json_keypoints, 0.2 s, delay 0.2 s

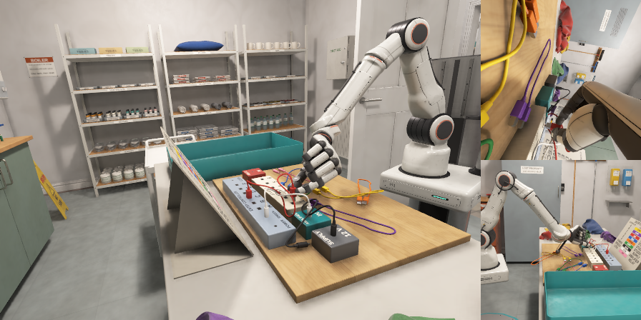R 718 -58 100, 89 -11 -43, 19 97 14, 0, tips 22 51 177, 23 81 178, 9 64 89, -14 61 80, -31 59 72. Base. Camera 1209 407 388, -53 -80 -29, -82 57 -6
{"arm": {"points": [610.8, -44.4, 152.3, 716.1, -67.6, 98.6, 720.0, -47.8, 101.6], "thumb": [21.9, 50.9, 176.8], "index": [22.6, 81.5, 177.7], "middle": [9.4, 63.9, 88.8], "ring": [-14.1, 61.3, 79.7], "little": [-31.1, 59.2, 72.4]}, "base": [0.0, 0.0, 0.000]}

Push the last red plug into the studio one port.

{"arm": {"points": [610.4, -44.1, 143.2, 716.3, -66.8, 90.5, 720.0, -47.4, 93.6], "thumb": [22.8, 59.6, 174.5], "index": [23.8, 74.0, 175.9], "middle": [9.2, 63.5, 89.3], "ring": [-14.3, 61.7, 79.4], "little": [-30.2, 58.5, 72.4]}, "base": [0.0, -0.1, 0.000]}
